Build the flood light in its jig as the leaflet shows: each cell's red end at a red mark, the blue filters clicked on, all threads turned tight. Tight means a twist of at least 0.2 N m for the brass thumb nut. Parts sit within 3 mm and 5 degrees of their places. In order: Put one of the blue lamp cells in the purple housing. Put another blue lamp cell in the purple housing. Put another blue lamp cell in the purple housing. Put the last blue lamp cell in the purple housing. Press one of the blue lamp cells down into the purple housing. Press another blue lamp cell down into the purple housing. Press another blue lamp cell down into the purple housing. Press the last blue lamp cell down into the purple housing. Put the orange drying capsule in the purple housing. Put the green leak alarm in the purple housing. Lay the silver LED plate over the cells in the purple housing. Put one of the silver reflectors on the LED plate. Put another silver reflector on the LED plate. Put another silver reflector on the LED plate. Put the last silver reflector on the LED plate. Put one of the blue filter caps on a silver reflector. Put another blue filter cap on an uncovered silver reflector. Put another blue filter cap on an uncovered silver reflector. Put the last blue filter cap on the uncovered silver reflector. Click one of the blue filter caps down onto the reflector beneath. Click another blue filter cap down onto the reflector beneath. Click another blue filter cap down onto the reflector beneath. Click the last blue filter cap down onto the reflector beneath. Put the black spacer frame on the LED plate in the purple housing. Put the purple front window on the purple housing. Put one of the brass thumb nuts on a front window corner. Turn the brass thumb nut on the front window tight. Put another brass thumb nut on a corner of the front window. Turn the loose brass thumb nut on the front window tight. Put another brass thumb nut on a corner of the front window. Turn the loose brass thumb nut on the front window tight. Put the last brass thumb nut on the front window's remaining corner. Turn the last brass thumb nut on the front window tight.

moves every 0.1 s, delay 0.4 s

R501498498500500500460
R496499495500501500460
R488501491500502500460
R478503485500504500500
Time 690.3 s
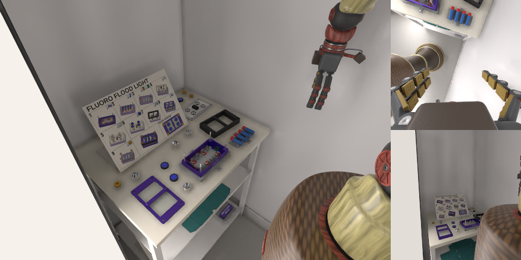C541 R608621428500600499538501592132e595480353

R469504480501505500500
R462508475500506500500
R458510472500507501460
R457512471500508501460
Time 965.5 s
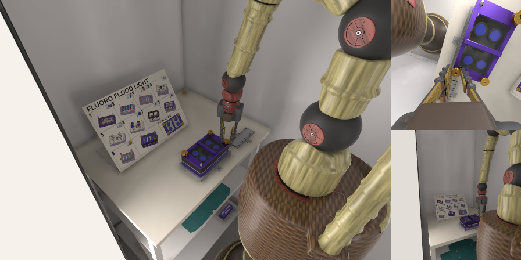C541 R535673429501600499410501545023e555507397

R501498499501561500500
R501498499501560500500
R501498499501560500500
R501498499501561500500
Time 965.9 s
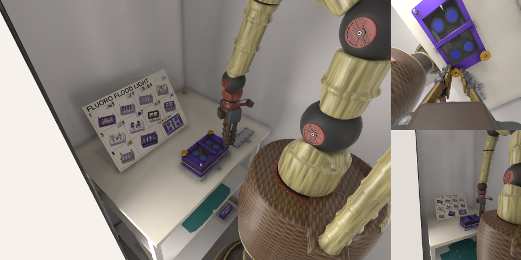C541 R535673429501600499468501595023e555508397

R501498499501561500500
R501498499501560500500
R501498499501560500500
R501498499501560500500
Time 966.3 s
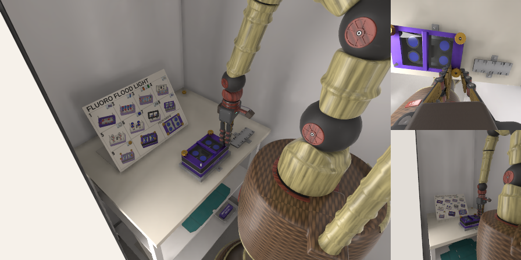C541 R535673429501600499562500578023e555508397

R501498499501560500500
R501498499500561500500
R501498499500561500500
R501498499500560500500e500501498
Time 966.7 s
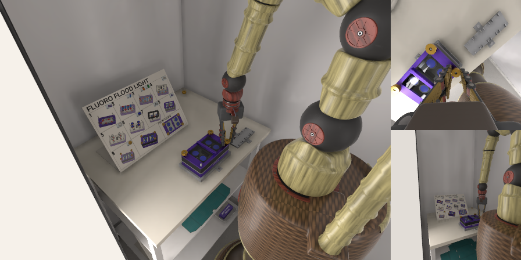C541 R535673429500600499600500500023e556508397

R501498499500558500510
R501498499500545500500
R501498499500528500500
R501498499500508500500
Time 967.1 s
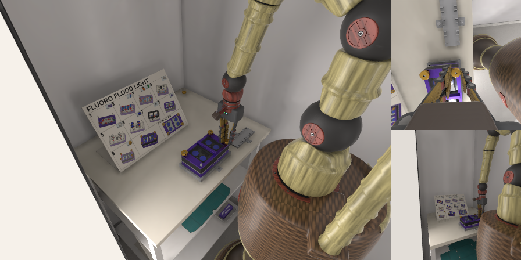C541 R535673429500600499563499422023e556508397

R501498499500490500500
R501498499500467500500
R500499499500449500500
R500499499500441500500
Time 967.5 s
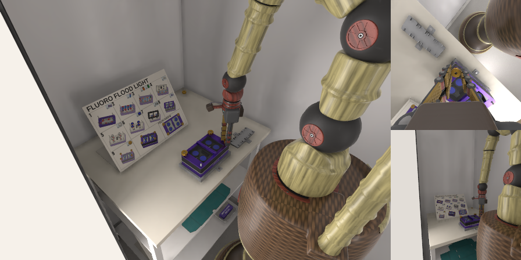C541 R535673429500600499502499400024e556508396

R501499500500440500500
R501498500500439500500
R501498499500439500500
R500499499500439500500
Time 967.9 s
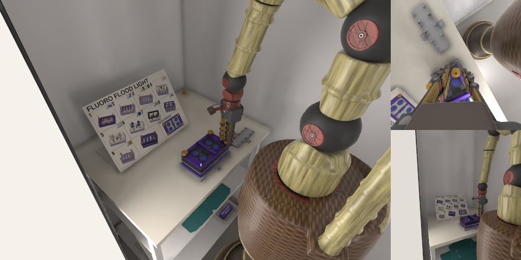C541 R535673429500600499543499410033e556508396

R500499499500439500500
R500499499500440500500
R501498499500440500500
R501498499500439500500
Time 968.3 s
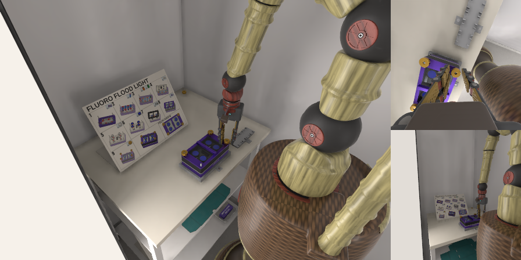C541 R535673430501600499597499477033e556508396

R501498499500439500500
R500499499500439500500
R500499499500439500500
R501499499500439500500
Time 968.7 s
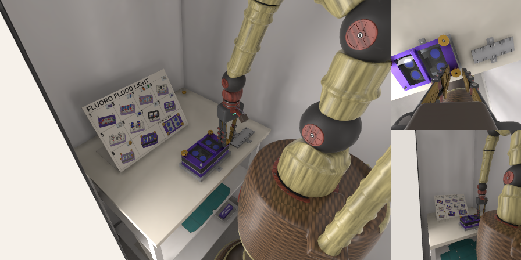C541 R535673429501600499579500561033e556508396

R501498499500440500500
R501498499500440500500
R501498499500439500500
R501499499500439500500
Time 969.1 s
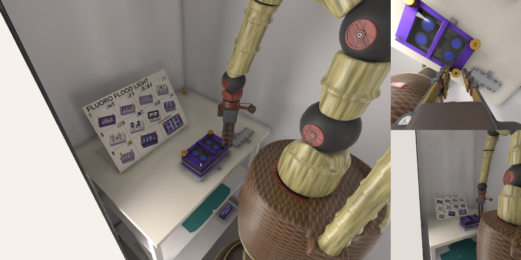C541 R534673429501600499501501600033e556508397

R501499499500441500484
R501499499500451500500
R501498499500463500500
R501498499500479500500
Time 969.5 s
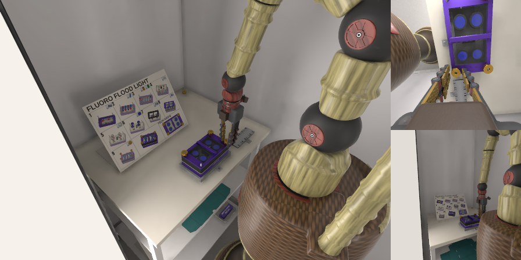C541 R535673429501600499423501563033e555508397

hold
hold
R501499498
hold
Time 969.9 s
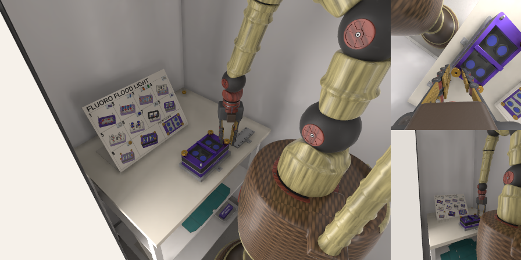C541 R535673429501600500400501496029e555508397

R501499498500500500490
hold
hold
R501499498500525500500
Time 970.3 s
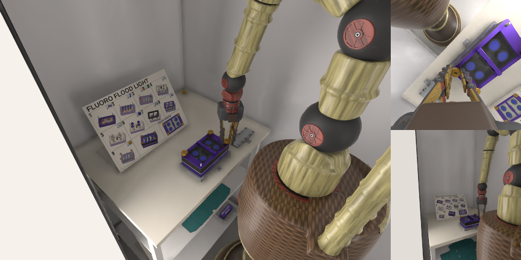C541 R535673429501600500401501489023e555507397

R501499498500550500500
R501499499500560500500
R501499499500561500500
R500499499500561500500
R500499499500560500500
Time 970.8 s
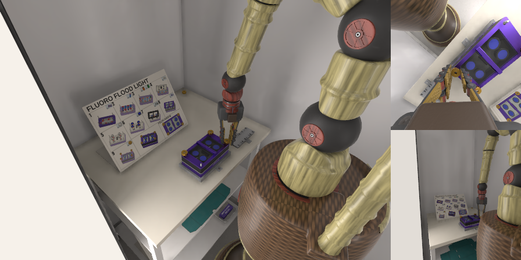C541 R535673429501600500400501503023e555507397

R500499499501560500500
R500499499501561500500
R500499499500561500500
R500499499500560501500
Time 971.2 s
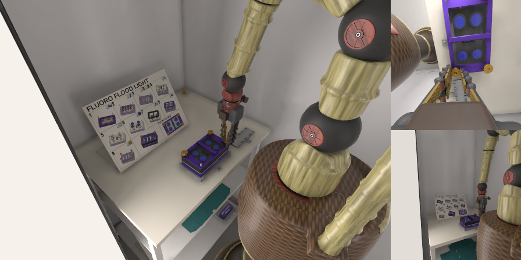C541 R535673429501600499439501579023e555508397

R500499499501560501500
R500499499501561500500
R500499499501561500500
R501499500501560500500
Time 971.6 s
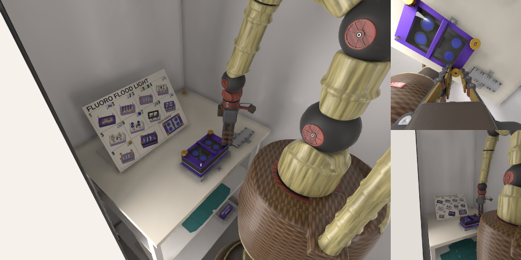C541 R535673429501600499523500597023e555508397

R501499500501560500500
R501499500501561500500
R501499500501561500500
R501499500501560500500
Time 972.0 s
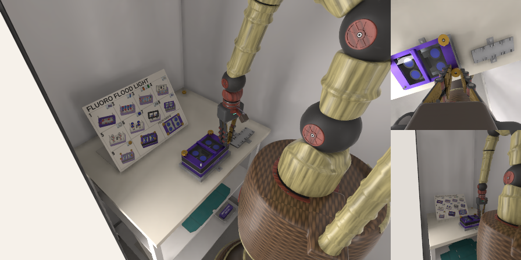C541 R535673429501600499590500543023e555508397

R501499500501560500500
R501499500500561500500
R501499499500561500500
R501499499501558500510
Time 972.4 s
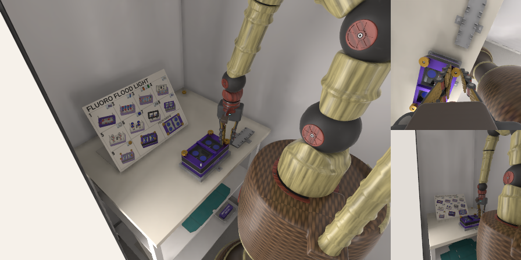C541 R535673429501600499590499457023e556508396

R502499499501544500500
R502498499500527500500
R502498499500508500500
R502499499501491500500
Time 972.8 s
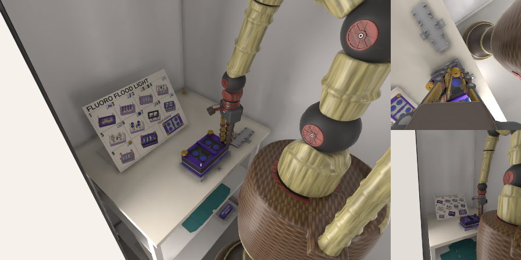C541 R535673429501600499523499403023e556508396

R501499499501468500500
R500499499500449500500
R500498499500441500500
R500498500500439500500
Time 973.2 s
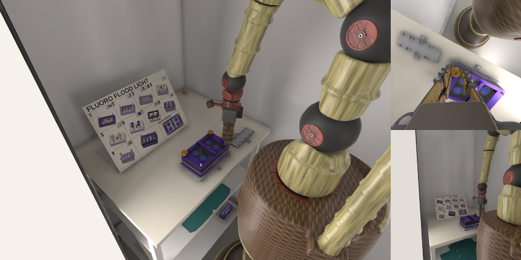C541 R535673429501600499480499402029e556508396

R501498499500439500500
R501499499500439500500
R501499499500440500500
R500499500500440500500
